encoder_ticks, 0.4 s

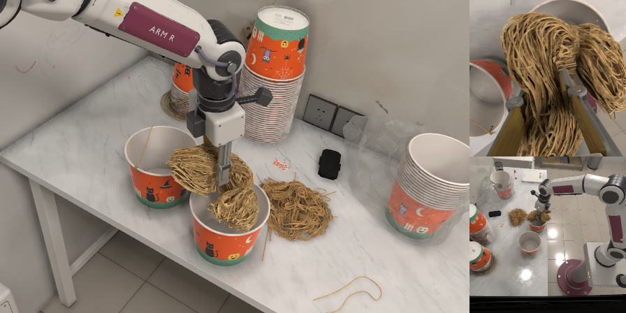R joints 30 29 93 2 51 -2, 510 -275 213, 12 -4 -99, -49 -87 -2, 29. Camera -72 -556 842, 68 29 -67, 49 -87 12
2389,2373,3111,2069,2627,2029,29

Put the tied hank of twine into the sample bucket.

2469,2451,3109,2284,2612,1824,20
